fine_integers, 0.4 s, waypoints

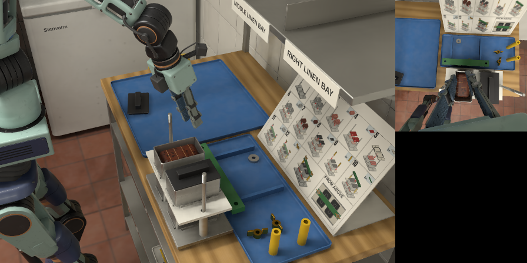R 435 -248 248, 30 2 -95, 29 -95 7, 28. Base. Camera 102 -1122 970, 29 72 -64, 93 -37 0
43546,-24771,24785,30435,4725,4721,2841,0,0,0

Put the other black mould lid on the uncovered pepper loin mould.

44953,-11224,21126,29458,9962,3296,3241,-8,-2,-1
